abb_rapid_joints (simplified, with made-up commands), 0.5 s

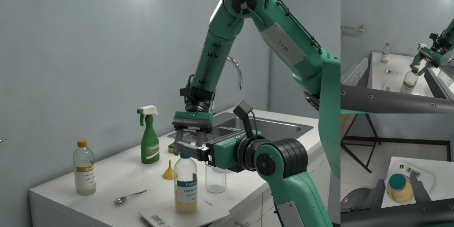R joints 136 -16 144 129 93 80 -157, 487 -246 194, 33 65 -68, 89 -46 0, 48. L joints 29 19 -25 137 -130 59 7, 486 1 311, 49 -87 -7, -87 -49 8, 110. Torso joints 704. Camera 652 834 594, -11 -96 -26, -99 12 -2
T_ROB_R: MoveAbsJ [136.1,-15.6,144.0,129.1,92.9,80.0,-157.4], v10, fine, tool0;
T_ROB_R: g_MoveTo 48.4;
T_ROB_L: MoveAbsJ [29.2,19.3,-25.3,137.3,-129.5,59.3,7.1], v10, fine, tool0;
T_ROB_L: g_MoveTo 110.0;
Set_torso [703.7];

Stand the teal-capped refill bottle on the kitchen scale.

T_ROB_R: MoveAbsJ [141.9,-14.0,136.6,129.3,83.2,84.0,-154.4], v150, fine, tool0;
